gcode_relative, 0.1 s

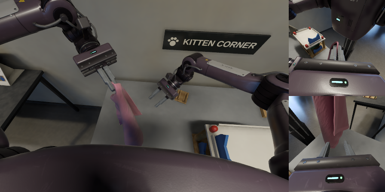R 434 -14 328, -51 67 -54, 79 61 1, 46. L 322 118 599, -69 -62 -37, -67 75 0, 3. Base. Camera 126 8 879, 52 5 -85, 10 -100 0

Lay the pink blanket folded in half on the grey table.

T1 G91 G1 X-4.3 Y2.2 Z-2.2 A1.3 B0.4 C-1.9 S46.2
T2 G91 G1 X0.0 Y0.0 Z0.0 A0.0 B0.0 C0.0 S0.0
